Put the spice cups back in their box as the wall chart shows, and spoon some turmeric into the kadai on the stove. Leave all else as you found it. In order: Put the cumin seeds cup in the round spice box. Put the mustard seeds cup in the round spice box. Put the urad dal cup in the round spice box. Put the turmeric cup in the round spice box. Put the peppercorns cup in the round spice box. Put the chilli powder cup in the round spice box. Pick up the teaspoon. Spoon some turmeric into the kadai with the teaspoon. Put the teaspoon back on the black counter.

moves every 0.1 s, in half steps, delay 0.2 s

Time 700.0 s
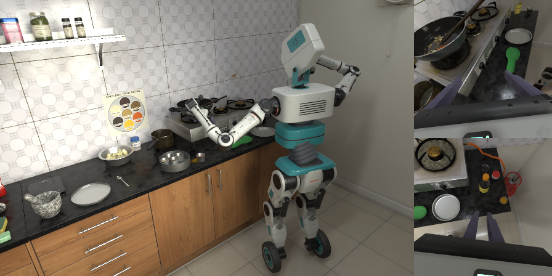C523 R669631761488592539596500529023e744602718 L490656680524568570592508461128e518653590

R542576554498510500500
R542578554498510500500
R542578554498512500500e514524491
R542576554498512500500
R542574555498512500500
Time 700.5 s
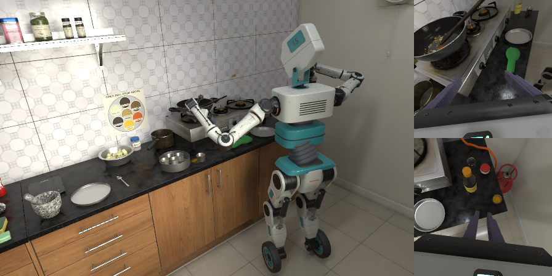C523 R680653776493593537598500518023e749611716 L490656680524568570592508461128e518653590

R542576555498512500500
R540578553498510500500
R540576553498510500500
R539572551498510500500
R532560543500510500500
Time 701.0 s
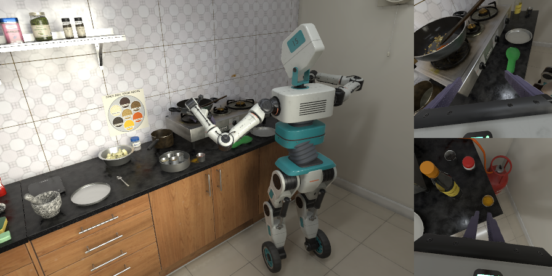C523 R691674790497594534600500508023e748617717 L490656680524568570592508461128e518653590

R525548536500508500500
R517534526
R511524517500504500500
R507512507
hold
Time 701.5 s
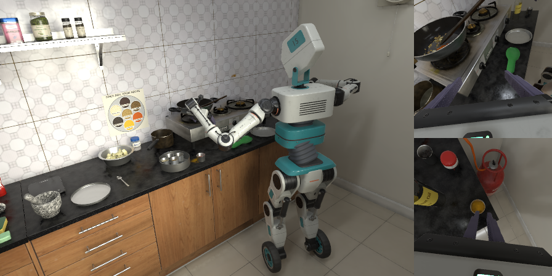C523 R699688800499594533600500501023e746621719 L490656680524568570592508461128e518653590

hold
hold
R499508504
R498518508e497498505
R499536514
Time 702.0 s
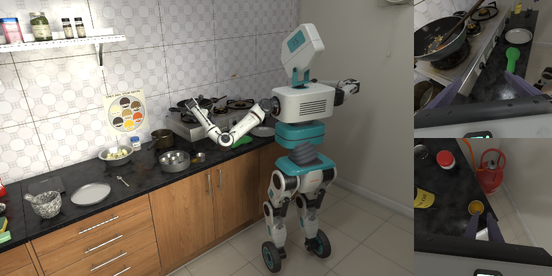C523 R699689801500594533600500500023e746621719 L490656680524568570592508461128e518653590

R500548518
R498558518
R498554520
R499538516
R500524508
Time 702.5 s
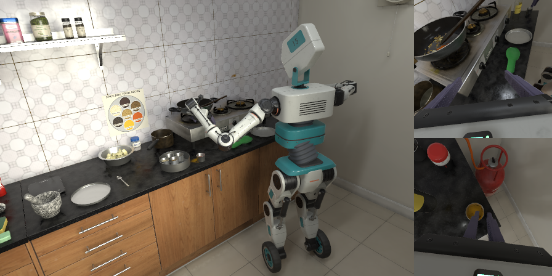C523 R699702806500594533600500500023e742625723 L490656680524568570592508461128e518654590

hold
R500504500
hold
R500500500500500500477
hold
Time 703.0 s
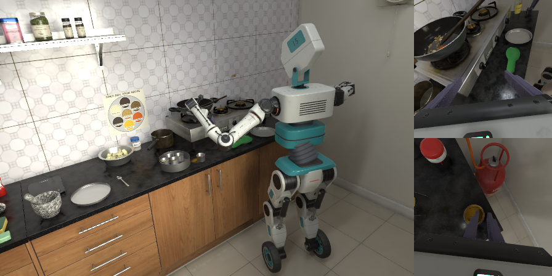C523 R699705807500594533600500500023e741626723 L490656680524568570592508461128e518653590

hold
hold
hold
R502502500
hold
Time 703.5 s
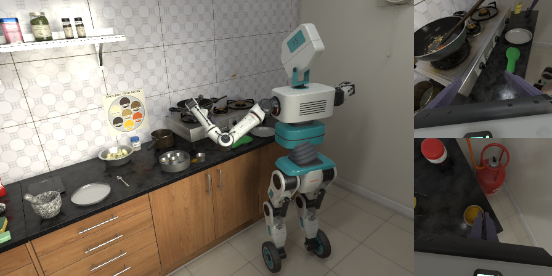C523 R699705807499594533600501500007e741626723 L490656680524568570592508461128e518653590

R502502500500500498500
hold
hold
hold
hold
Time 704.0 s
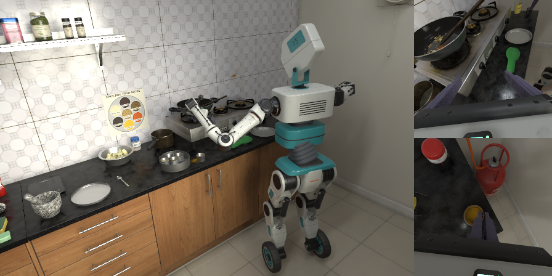C523 R699705807499594533600500500007e741626723 L490656680524568570592508461128e518654590

hold
R502494500500500500500
R502480500500500502500
R498456502497500505500
R498436500496500507500
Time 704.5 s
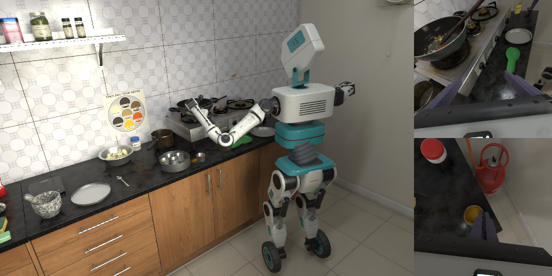C523 R699703807499594533600501500007e741626723 L490656680524568570592508461128e518654590

R498416502
R496404501500502502500
R491396504500506500500
R487396505500508500500e483460513
R486398509500510500500e476456516
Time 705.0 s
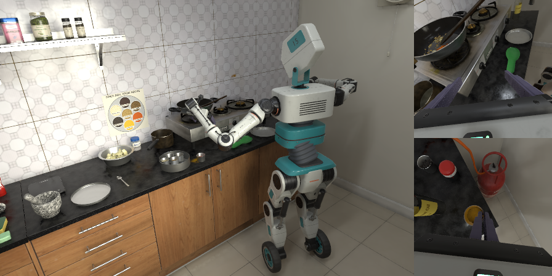C523 R698680807496595532600505498007e742619723 L490656680524568570592508461128e518654590

R483398511500512500500
R483398511500514500500
R483396511500514500500
R484398509500514500500
R483398511500512498500
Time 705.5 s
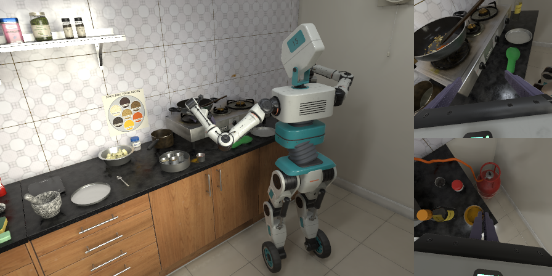C523 R694652810500595532599505487007e734607727 L490656680524568570592508461128e518653590

R483400511500512498500
R483402511500512500500
R486414509500510500500
R489430506502508498500
R493452505502506498500
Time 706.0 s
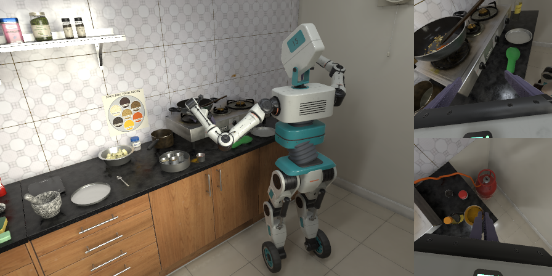C523 R690626812503595531597505476007e718594731 L490656680524568570592508461128e518653590

R495470503500504500500
R498488502500502500500
hold
hold
hold
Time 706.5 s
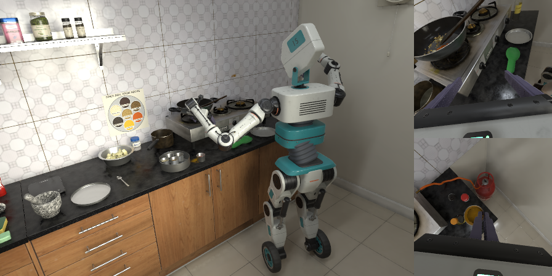C523 R689618813505595532596504473006e712590731 L490656680524568570592508461128e518653590

B500500501
B500500505
B500500511
B500500517
B500500523
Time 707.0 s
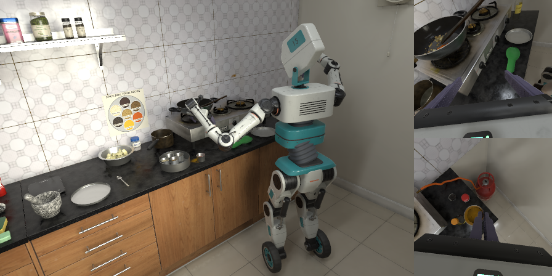C523 R686619814504595532597505474006e711590732 L489656678523568570592508462128e519653589

R498498502 L500500498 B500500529
B500500535
R498498500 L498500498 B500500541
B500500546
B500500551
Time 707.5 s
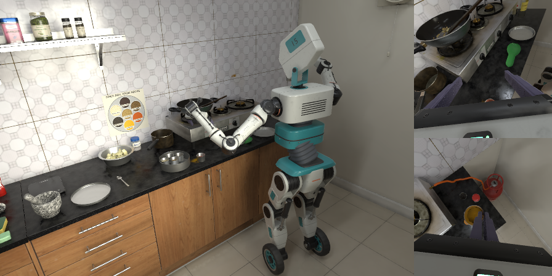C523 R664618818500595532599504486006e698590740 L485656659514568572596508474128e525654575

R498500500 B500500556
B500500561
B500500565
B500500568
L500500498 B500500572
